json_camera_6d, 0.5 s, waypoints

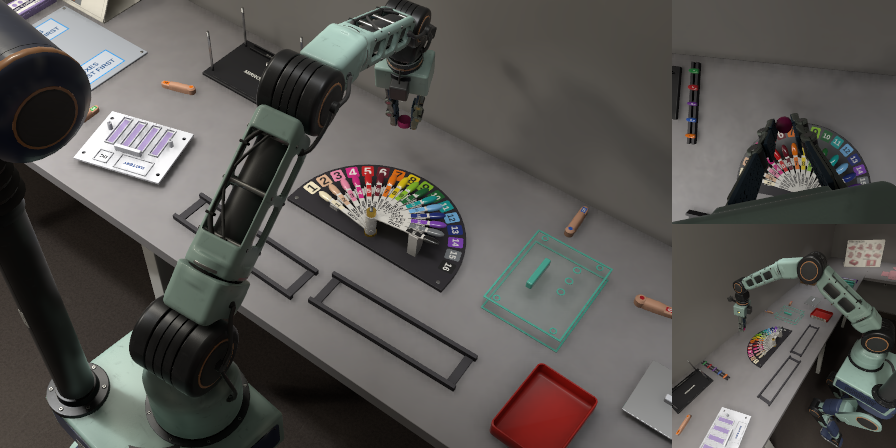R 131 -205 1631, 7 43 90, 96 22 -18, 26. Base. Camera 1238, 0 -65 -76
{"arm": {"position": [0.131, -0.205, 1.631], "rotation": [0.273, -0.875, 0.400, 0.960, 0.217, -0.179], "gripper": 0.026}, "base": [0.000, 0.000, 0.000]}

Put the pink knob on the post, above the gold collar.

{"arm": {"position": [0.080, -0.096, 1.537], "rotation": [-0.141, -0.895, 0.423, 0.989, -0.104, 0.108], "gripper": 0.014}, "base": [0.000, 0.000, 0.000]}
